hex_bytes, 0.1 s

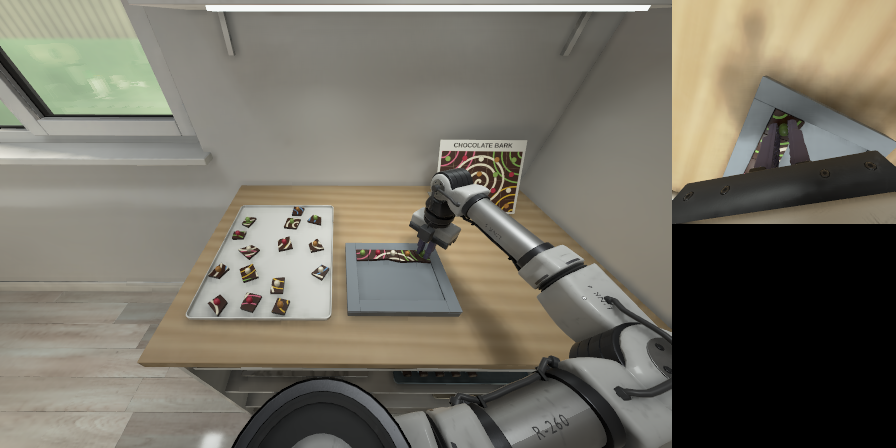R 251 488 423, 0 100 0, 63 0 -78, 13. Base. Head -8 42. Camera 534, 0 67 74, 100 0 0

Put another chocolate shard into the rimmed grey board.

800800800800800800C60800800800800800
